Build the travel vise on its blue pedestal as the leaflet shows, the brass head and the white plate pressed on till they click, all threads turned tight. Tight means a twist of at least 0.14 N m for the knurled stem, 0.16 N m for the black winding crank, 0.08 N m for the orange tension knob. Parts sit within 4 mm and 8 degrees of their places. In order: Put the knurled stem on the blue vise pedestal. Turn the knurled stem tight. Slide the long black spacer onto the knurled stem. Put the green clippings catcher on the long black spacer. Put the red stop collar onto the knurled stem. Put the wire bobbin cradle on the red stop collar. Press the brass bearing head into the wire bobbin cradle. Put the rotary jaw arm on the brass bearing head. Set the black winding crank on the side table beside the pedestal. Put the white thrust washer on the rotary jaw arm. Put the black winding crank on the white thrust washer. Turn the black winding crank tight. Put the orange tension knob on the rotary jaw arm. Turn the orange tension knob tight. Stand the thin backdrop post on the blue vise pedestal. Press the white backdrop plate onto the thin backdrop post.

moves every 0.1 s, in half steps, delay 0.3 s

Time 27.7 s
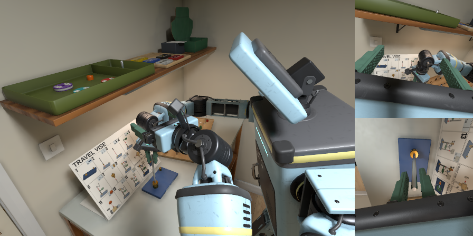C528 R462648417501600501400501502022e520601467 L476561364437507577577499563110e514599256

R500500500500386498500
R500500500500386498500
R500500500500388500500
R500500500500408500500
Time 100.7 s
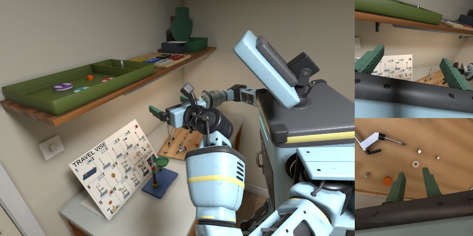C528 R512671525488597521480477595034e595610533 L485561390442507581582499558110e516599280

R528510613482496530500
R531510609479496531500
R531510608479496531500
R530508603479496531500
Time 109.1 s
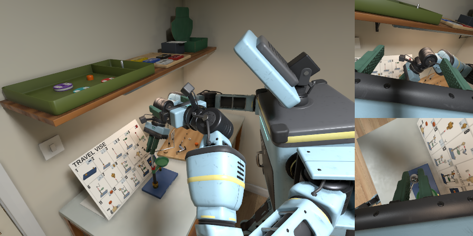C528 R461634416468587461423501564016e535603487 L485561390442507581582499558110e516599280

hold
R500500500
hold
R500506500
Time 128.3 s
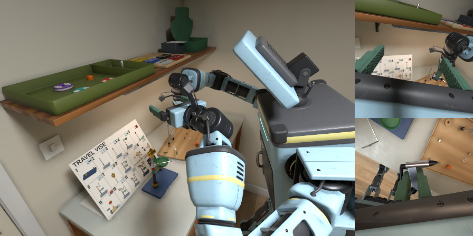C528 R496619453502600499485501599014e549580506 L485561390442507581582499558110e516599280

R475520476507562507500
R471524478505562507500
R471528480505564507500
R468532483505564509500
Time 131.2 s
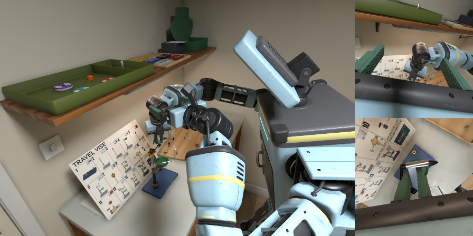C528 R469635439494598518594500534014e532583478 L485561390442507581582499558110e516599280

R490500482
R482500469
R481500467
R482500471
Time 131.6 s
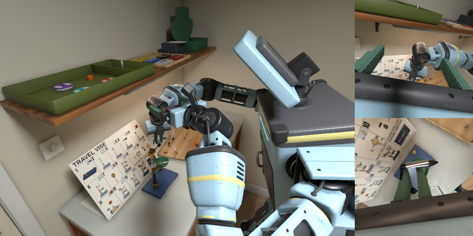C528 R468635438494598517594500534014e531583476 L485561390442507581582499558110e516599280

R487500478
R490500484500502502500
R495500491
hold
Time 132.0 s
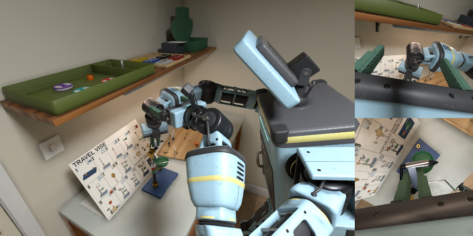C528 R464635431494598518594499534014e529584467 L485561390442507581582499558110e516599280

hold
hold
R498500498500500500510
hold
hold
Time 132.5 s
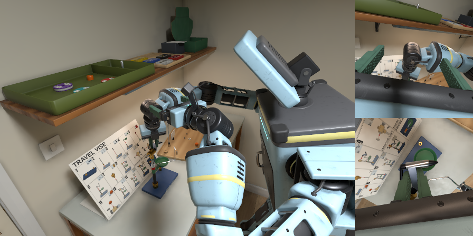C528 R464635430494598518594500534014e529584466 L485561390442507581582499558110e516599280

hold
R502484500
R505452497
R513448522504502501500
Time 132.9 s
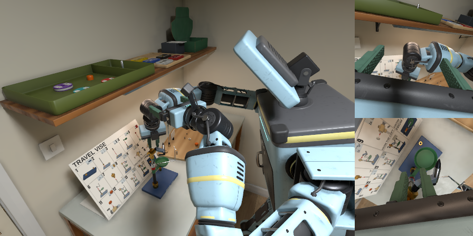C528 R464635429494598518594500534024e529584466 L485561390442507581582499558110e516599280

R524474570508504501500
R531502608512506502500
R533514620514508504500
R535518620514508502500
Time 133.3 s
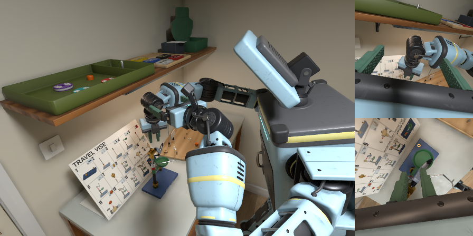C528 R467627436494598521595499532024e531579472 L485561389442506581582499558110e516599280

R535516620514506502500
R536512618514506502516
R536510618514508502500
R535508620514508502500e551496566
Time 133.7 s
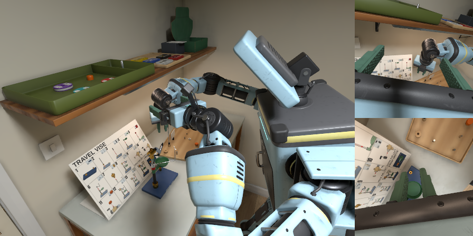C528 R474631463492595531596499527024e539579493 L485561390442507581582499558110e516599280

R535506620514508502500e554494562
R535502620514508502500
R535504620514508502500
R533506620514506502500
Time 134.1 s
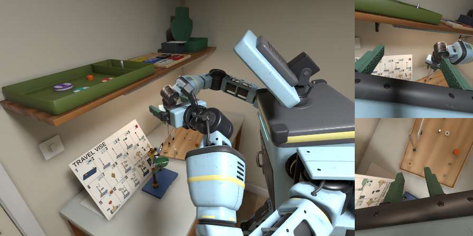C528 R482632489492591541598498521040e551579508 L485561390442506581582499558110e516599280

R536518618514506502500
R534532616514508502500
R532544612514508502500e548518533
R531554606514506502500
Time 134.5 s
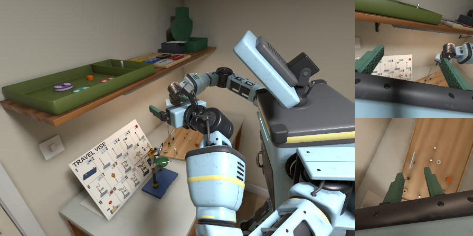C528 R490634516493586551599498516040e564581520 L485561390442507581582499558110e516599280

R530560601514506504500
R530572597512506502500
R527576593510504501500
R526580589510504503500
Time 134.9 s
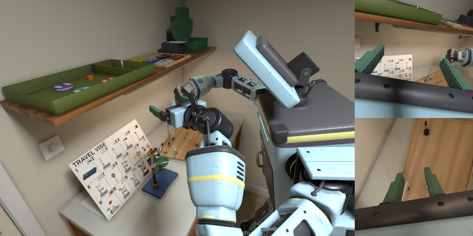C528 R497646539495580560599498510040e573587526 L485561390442507581582499558110e516599280

R524582586512506504500e509532505
R525580582510506503500e500530500
R521576576510504503500e498532498
R519564565508504501500
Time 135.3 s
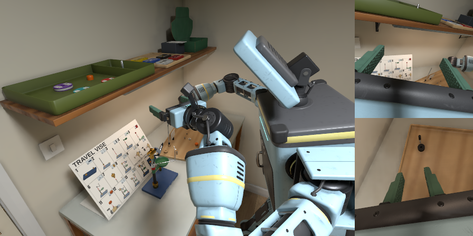C528 R503664560497575566600499506040e577595529 L485561390442507581582499558110e516599280

R515550549506502501500
R506526529
R503512510
R500502500
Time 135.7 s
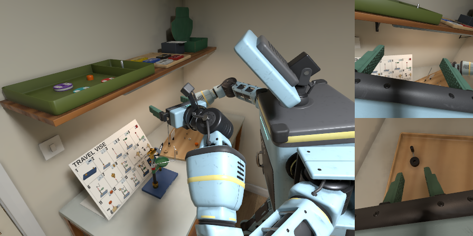C528 R507678574498571570600500503040e576601528 L485561390442507581582499558110e516599280

hold
hold
R497516518
R495530536
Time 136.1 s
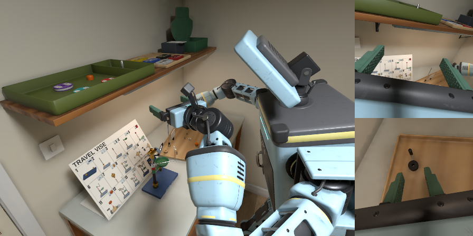C528 R508679576497571571600500504040e576602528 L485561390442507581582499558110e516599280

R495534536
R496528530
R498526526
R499524524
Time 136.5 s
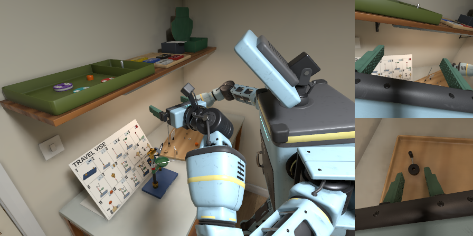C528 R507684581498571571600500503040e573606526 L485561390442507581582499558110e516599280

R498514514
R499504504
R500500500
hold
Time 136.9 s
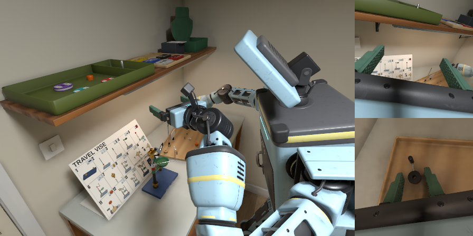C528 R507689586498571571600500503040e570610524 L485561390442507581582499558110e516599280

R500500500500502500460
hold
hold
hold
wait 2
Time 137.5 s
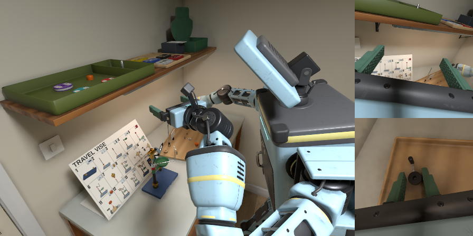C528 R507689586498571571600500503024e570610524 L485561390442507581582499558110e516599280

R500482500
R500464500
R500458500
R502464500
R500480500
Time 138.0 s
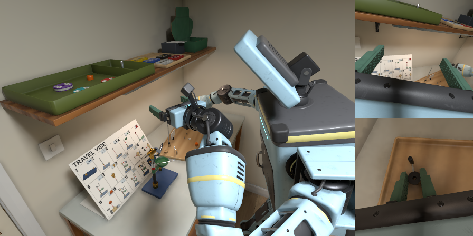C528 R507686586498571571600500503024e571608525 L485561390442507581582499558110e516599280

R500494502
hold
hold
R502486474500488498500
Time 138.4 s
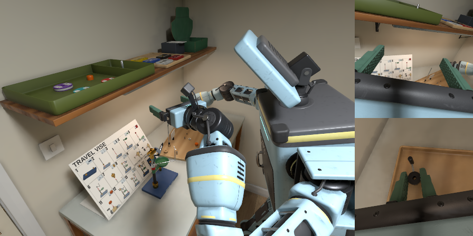C528 R507680586498571570600500503024e573605526 L485561390442507581582499558110e516599280

R504470446501478496500e543464524
R507456424499470494500e555458526
R507450408497462492500e565462526
R507444398499458492500e566470522
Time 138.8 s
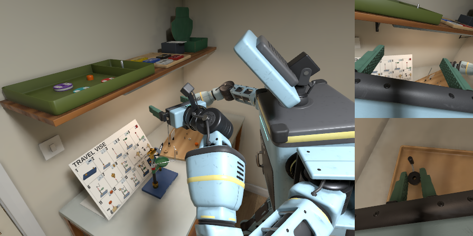C528 R507678582495571571600499509024e578601529 L485561390442507581582499558110e516599280

R507444392499456492500e560478517
R505442392497458492500e551482511
R506446390497460492500e539484508
R504450385499462490500
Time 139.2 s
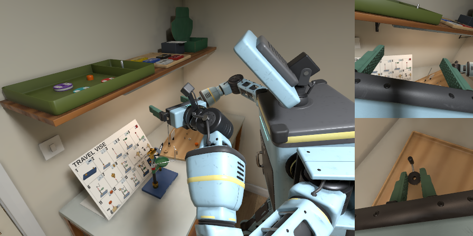C528 R508667562479572566593494537024e592595533 L485561390442507581582499558110e516599280

R505456383500464488500
R503462383500468488500
R501466381500470488500e467478491
R501472379500474486500e449472487
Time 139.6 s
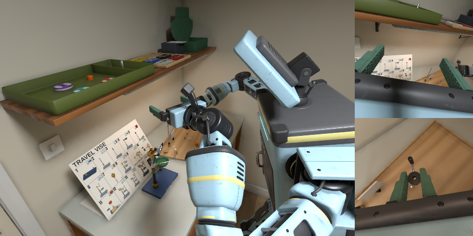C528 R509655538465574557577488562024e597592534 L485561390442507581582499558110e516599280

R500476377500478486500e434470480
R500484377500482486500e417470470
R497486378502484484500e407470460
R495492380502486484500e400472449
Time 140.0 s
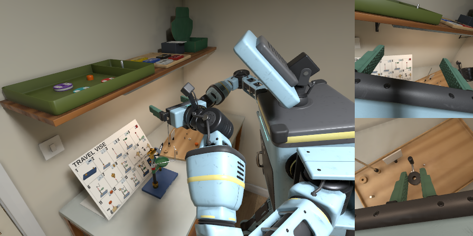C528 R510648512461578549561482577024e587586532 L485561390442507581582499558110e516599280

R495492378502486484500e398474437
R497494380504488484500e399478427
R495494380502488486500e405480418
R493498380502488486500e412486413
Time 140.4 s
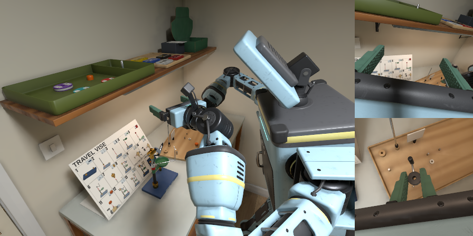C528 R509645485464581546549475583024e566580521 L485561390442507581582499558110e516599280

R493498380502484488500e422494410
R489506379497480490500e434500412
R485516381495474491500e444508415
R479528382492466497500e454520427
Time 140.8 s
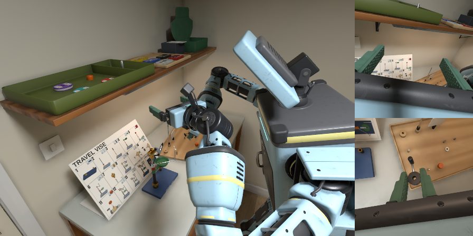C528 R507644458468584545538468587024e546577502 L485561390442507581582499558110e516599280

R472540383488458502500e464528438
R469552392483450506500e475538460
R465562404478446509500e484546482
R463568420476444513500e493554503
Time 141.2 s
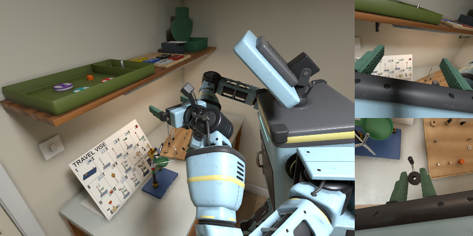C528 R503649431464587534516470594024e535581484 L485561390442507581582499558110e516599280

R463568434473444516500e503558519
R466568443473446516500e508562527
R468568445473446516500e512564528
R471566447473446516500e513566524
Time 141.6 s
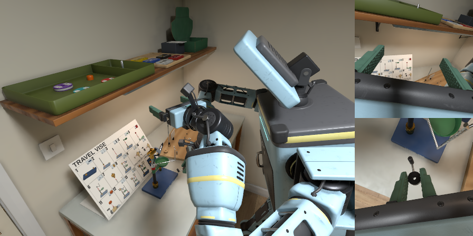C528 R496662411450586503479484596024e533592483 L485561390442507581582499558110e516599280

R473562452475448517500e514562518
R479552461480458513500e509552509
R486536474484470510500e508536503
R492520489491484505500
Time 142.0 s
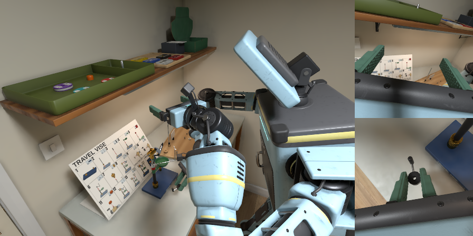C528 R489677398447577466443497582024e535606486 L485561390442507581582499558110e516599280

hold
hold
hold
R500520500
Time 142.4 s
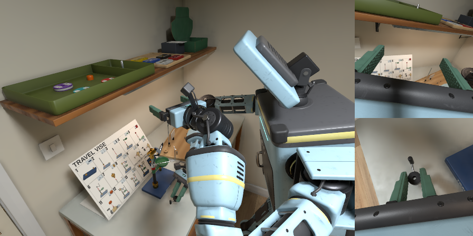C528 R486684393450570449429500570024e536610486 L485561390442507581582499558110e516599280

R500538500
R500538500
R498524500
R500512500
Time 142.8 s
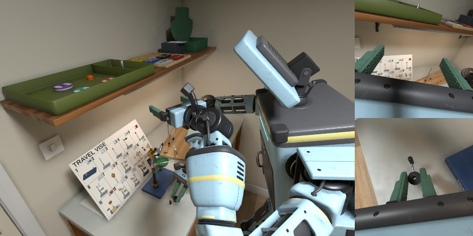C528 R486687393451571449429500570024e536614486 L485561390442507581582499558110e516599280

hold
hold
R502504502
R502502502500500500516
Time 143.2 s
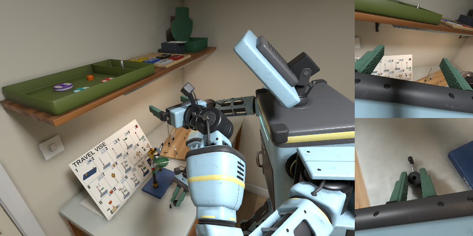C528 R486691393450570449429500570024e537617485 L485561390442507581582499558110e516599280

hold
R500498500
R498498500
R502496502
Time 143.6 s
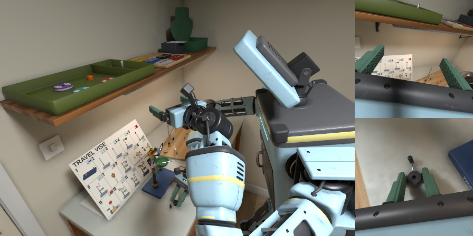C528 R486691393450570449429500570040e537617486 L485561390442507581582499558110e516599280

R512482514e502478514
R523466525e506468531
R526462528e511470536
R525468524e512476532
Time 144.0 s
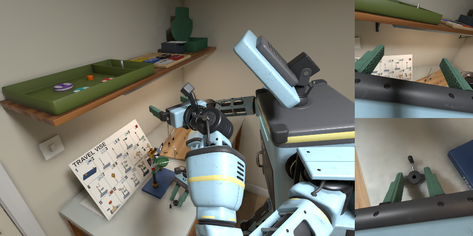C528 R487689394450570449429500570040e537615487 L485561390442507581582499558110e516599280

R512478512e508484517
R506494503e501496504
hold
hold
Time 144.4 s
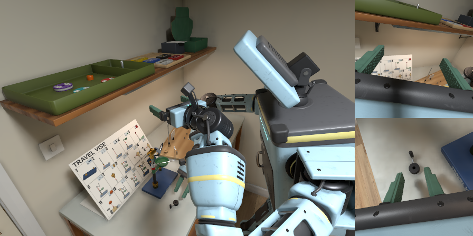C528 R492682399450570449429500570040e539610494 L485561390442507581582499558110e516599280

hold
L500498500
L498496500504500501500
L496490499508500501500
L496484499510498501500e502498498
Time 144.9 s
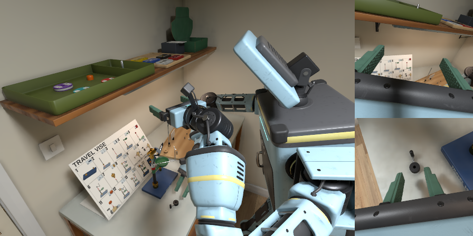C528 R492682399450570449429500570040e539610494 L485561390442507581582499558110e516599280

L496480497514498504500e505496497
L496476497516500504500e503500494
L496474497518500503500e503502496
L499464496521500505500e503500496
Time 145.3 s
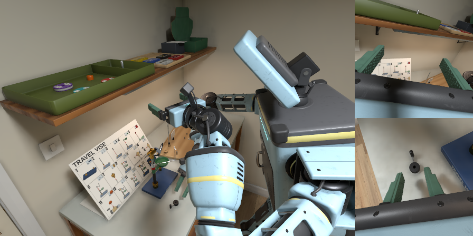C528 R492682399450570449429500570040e539609494 L484557390442499581581496558110e516599279

L503462496525502508500e505502495
L503466496525506508500e505504495
R498498500 L511456494525508510500e505502495
L515460494525510510500e505504495
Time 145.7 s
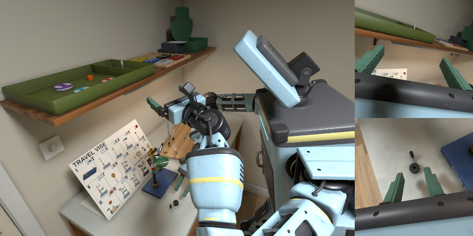C528 R492683399450570449429500570040e539610494 L484551389442485580582490557110e517599279

L521462497525514512500e505506495
L527466498522516513500e505504493
L533472499518518513500e505504493
L538478501516522514500e505504493
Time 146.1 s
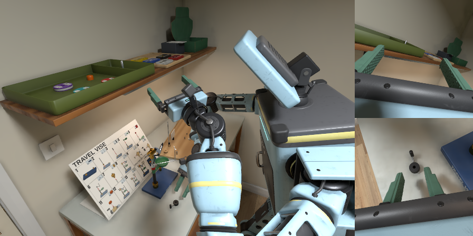C528 R492682399450570449429500570040e539609494 L487541388451465580587487548110e518600277

L544486504512526514500e507504493
L546498507504528513500e507506493
L549508509498528512500e507504493
L547522513492528511500e507504493
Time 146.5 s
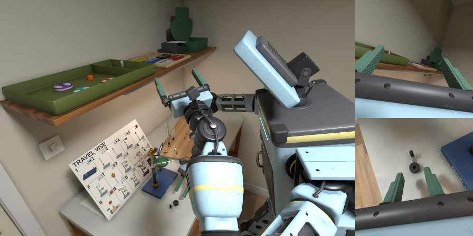C528 R492682399450570449429500570040e539610494 L495537388468451581595491531110e519600276

L546534515486528510500e507504491
L540548516481526507500e507504491
L534562517473522504500e507504491
L526568516469518504500e509502491
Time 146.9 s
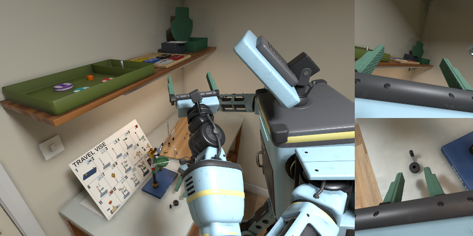C528 R492682399450570449429500570040e539609494 L506541391491454588599500511110e521601274

L518586515460514500500e509502491
L506592511458508498500e509502491
L491594505456502494500e507502491
L482592499456496494500e507500491
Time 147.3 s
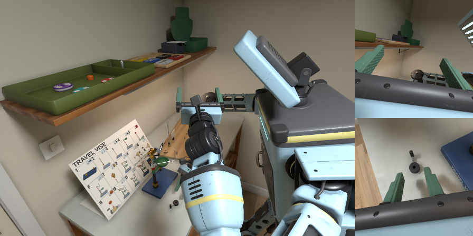C528 R492682399450570449429500570040e539609494 L512556394504476597600503496110e523602272

L471598494457488492500e507502491
L464594487457482490500e509500491
L457588478459476490500e509500491
L448582470461472490500e507498493
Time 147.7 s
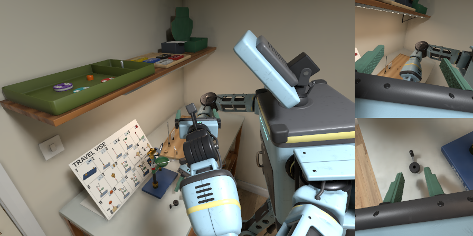C528 R492682399450570449429500570040e539610494 L508577394501508600600497499110e525603270

L444580466463468489500e505500495
L441568459467466491500e505500495
L442558455473464492500e507500495
L444550454477462493500e507500495
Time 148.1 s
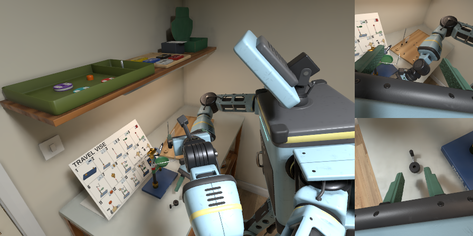C528 R492682399450570449429500570040e539610494 L497596388483537591597492521110e526603268

L446542452479462495500e505498497
L448536452482464497500e505500497
L454528453486466498500e505502497
L460520456490468499500
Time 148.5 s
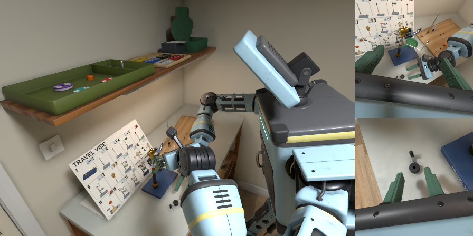C528 R492682399450570449429500570040e539609494 L485607378462554575587493549110e528603267

L464518458492470501500
L469512463492474501500
L476508470494478501500
L481506475496482501500
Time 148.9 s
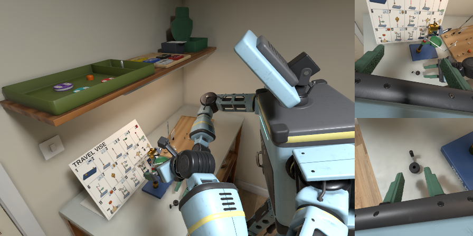C528 R492682399450570449429500570040e539609494 L475613368446560559572497569110e529603266

L486504482498488502500
L492502489498492500500
L495502493
L498500500500498500500
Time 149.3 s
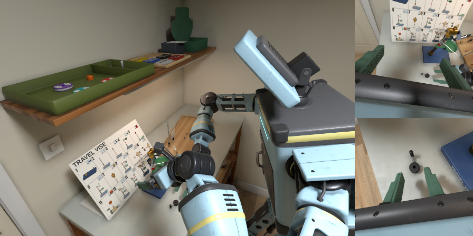C528 R492682399450570449429500570040e539609494 L471614362438561549562500578110e529603266

hold
hold
hold
Le498508502
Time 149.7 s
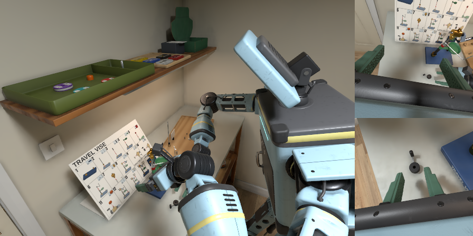C528 R492682399450570449429500570040e539609494 L470614362437562547560500580110e529603266

Le495526507
Le494540511
Le494544515
Le493548517
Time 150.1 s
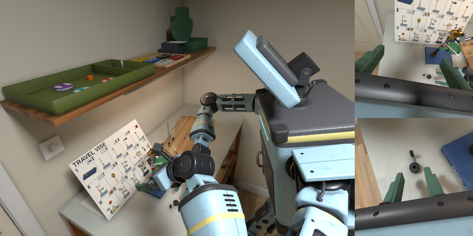C528 R492682399450570449429500570040e539610494 L470614362437562547560500580110e529606267

Le493550521
Le492552527
L500498500e491556531
Le491558537
